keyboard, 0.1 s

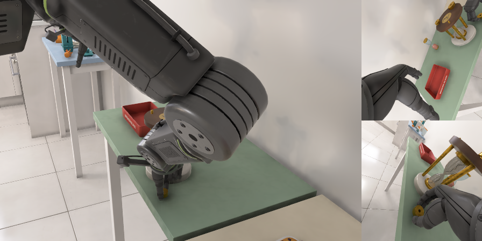R -38 516 711, 0 100 0, 11 0 99, 25, tips 13 20 105, 20 57 106, 6 58 106, -8 36 47, -18 35 43. L -243 304 1027, -3 95 31, -100 0 -9, 81, tips 13 11 103, 20 -89 104, 5 -89 105, -8 -34 56, -18 -32 50. Base. Camera 533, 0 42 91, 100 -1 0

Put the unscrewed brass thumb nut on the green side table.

R> d2 r20 s1 e1 z11 thumb 0 -5 0 index 0 4 0 middle 0 4 0
